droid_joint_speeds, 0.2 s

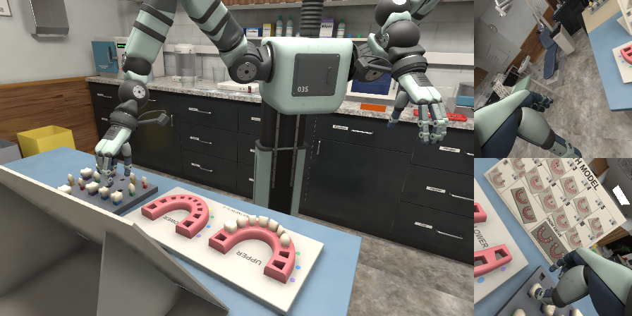R joints 153 34 -63 119 -29 14 -28, 310 -562 96, 1 1 -100, 82 -57 0, 23, tips 13 15 105, 12 64 105, 6 37 62, -8 34 55. L joints 145 11 55 117 54 -2 12, 471 46 230, 0 0 -100, -100 0 0, 81, tips 13 10 103, 18 -89 104, 3 -89 105, -11 -90 102. Torso joints 754. Base. Camera 933 -408 395, -90 19 -39, 20 98 2

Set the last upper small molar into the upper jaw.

[-0.09, 0.14, 0.02, -0.06, 0.13, 0.18, 0.21, 0.72, 0.000, 0.000, 0.000, 0.000, 0.000, 0.000, 0.000, 0.000, 0.000, 0.000, 0.000, 0.000, 0.00, 0.01, 0.00, 0.00, 0.00, 0.00, -0.01, 0.00, 0.000, 0.000, 0.000, 0.000, 0.000, 0.000, 0.000, 0.000, 0.000, 0.000, 0.000, 0.000, 0.000, 0.000, 0.000, 0.00]
